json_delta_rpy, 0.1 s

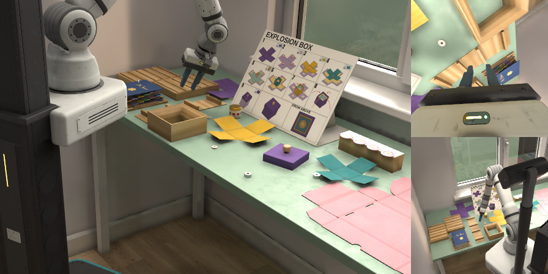R 519 -99 83, -2 44 -90, -64 69 34, 30. Base. Camera -1118 -1030 713, 81 43 -40, 47 -88 3

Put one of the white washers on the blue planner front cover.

{"arm": {"position": {"x": 2.5, "y": -8.2, "z": -0.8}, "rotation": {"roll": -3.2, "pitch": -0.9, "yaw": 2.9}}}
